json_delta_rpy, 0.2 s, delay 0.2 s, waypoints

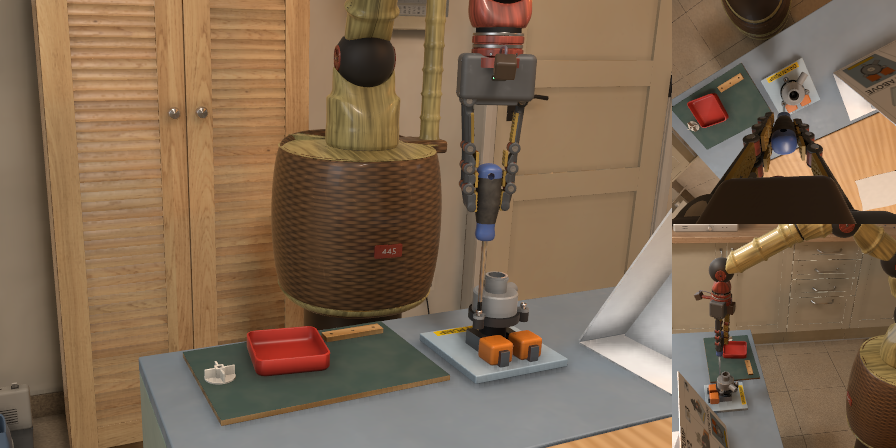R 694 -74 241, 2 -1 -100, 36 93 0, 30. Base. Camera 1520 -568 445, -91 32 -26, 32 95 2

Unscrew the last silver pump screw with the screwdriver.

{"arm": {"position": {"x": 0.9, "y": 0.8, "z": 8.6}, "rotation": {"roll": 0.0, "pitch": 0.1, "yaw": -24.1}, "grip": 0.16}, "base": {"forward": 0.6, "left": -0.5, "turn_left": 0.0}}
